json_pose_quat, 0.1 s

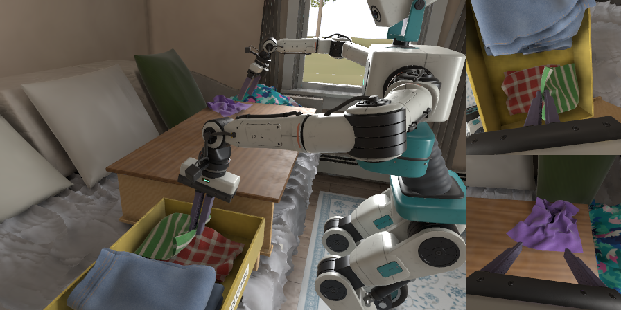R 654 -446 841, 42 -5 -91, -10 -100 0, 110. L 489 462 712, 24 0 -97, 97 2 24, 8. Base. Camera 193 1060 1184, 30 -87 -39, -94 -33 2
{"right": {"position": [0.654, -0.446, 0.841], "rotation": [0.013, 0.975, -0.048, 0.217], "gripper": 0.110}, "left": {"position": [0.489, 0.462, 0.712], "rotation": [0.085, 0.694, 0.710, 0.085], "gripper": 0.008}, "base": [0.000, 0.000, 0.000]}

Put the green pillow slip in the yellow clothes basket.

{"left": {"position": [0.470, 0.461, 0.698], "rotation": [0.085, 0.694, 0.710, 0.083], "gripper": 0.004}}
